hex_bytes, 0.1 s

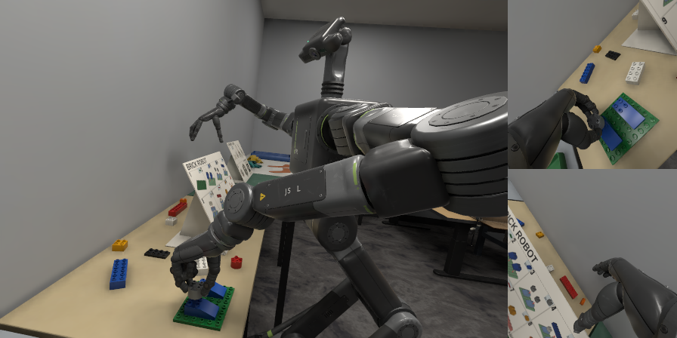R -187 70 1061, 1 100 0, -95 0 -31, 96, tips 15 -12 123, 21 106 124, 4 106 125, -13 107 122, -28 104 102. L -84 330 469, 0 100 0, 94 0 -35, 23, tips 15 -27 124, 25 -66 125, 7 -66 125, -10 -43 56, -22 -41 51. Base. Camera 390, 2 16 99, 100 -10 0

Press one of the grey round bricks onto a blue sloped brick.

8008008008008008000008008008008008008008008008008008008008008008007F68048237FC82B7FEE84800800800800800800800800800800800800800800800800800800
